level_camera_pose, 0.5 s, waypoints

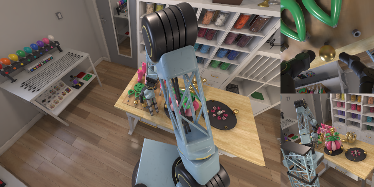R 37 784 488, -19 96 -21, 62 -5 -79, 53, tips 0 -39 176, 30 125 157, 0 37 178, -30 125 157. Base. Camera 849, 0 79 61, 100 0 0
R509696372481596479562495421053t500500500i500500500m500500500r500500500 B500500500

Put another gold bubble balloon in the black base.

R509698372481596480562495421020t500516497i500496503m500479496r500495503
